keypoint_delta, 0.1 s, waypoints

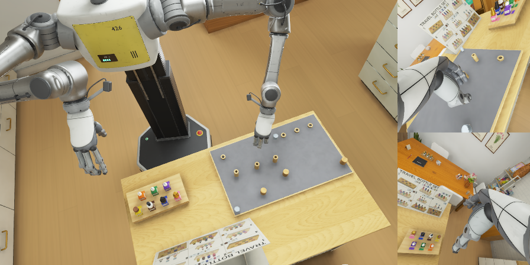R -374 706 370, 0 100 0, 5 0 -100, 104, tips 9 -10 133, 25 112 135, 7 113 135, -11 113 131. L 121 1149 616, -1 100 0, 26 0 96, 33, tips 15 -27 134, 25 -75 135, 7 -76 135, -11 -43 71. Base. Camera 1253, -11 86 50, 99 13 0

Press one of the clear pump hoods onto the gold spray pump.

R500500500500500500500500500 L575520543488501501515500497t500500500r500500500 B500500500
